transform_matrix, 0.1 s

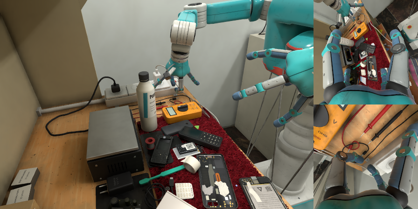R 533 -137 59, 7 -22 -97, 2 -97 22, 16, tips 0 -15 111, 95 0 109, 0 15 111, -92 0 112. L 457 209 207, 19 -72 -67, -98 -19 -7, 126, tips 0 73 123, 73 0 123, 0 -73 123, -73 0 123. Camera 752 512 411, -18 -83 -52, -96 26 -7
right matrix: 0.997 0.017 0.072 0.533 0.032 -0.974 -0.222 -0.137 0.066 0.224 -0.972 0.059; gripper: 0.016; thumb: 0.000 -0.015 0.111; index: 0.095 0.000 0.109; middle: 0.000 0.015 0.111; ring: -0.092 0.000 0.112
left matrix: 0.079 -0.979 0.189 0.457 -0.666 -0.193 -0.721 0.209 0.742 -0.069 -0.667 0.207; gripper: 0.126; thumb: 0.000 0.073 0.123; index: 0.073 0.000 0.123; middle: 0.000 -0.073 0.123; ring: -0.073 0.000 0.123

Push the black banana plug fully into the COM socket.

right matrix: 0.999 -0.021 0.042 0.534 -0.011 -0.974 -0.225 -0.142 0.046 0.224 -0.974 0.048; index: 0.097 0.000 0.108; ring: -0.096 0.000 0.108
left matrix: 0.078 -0.979 0.190 0.457 -0.666 -0.193 -0.721 0.209 0.742 -0.070 -0.667 0.207
